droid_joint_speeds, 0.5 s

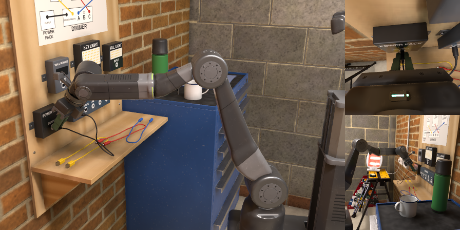R joints -11 34 57 -16 56 28, 750 19 125, 58 -13 -81, -21 -98 0, 11. Torso joints 278. Base. Camera 189 1148 589, 15 -93 -33, -99 -16 1

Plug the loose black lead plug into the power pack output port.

[-0.01, -0.02, 0.02, 0.00, 0.00, 0.01, 0.78, 0.000, 0.001, 0.000, -0.001]
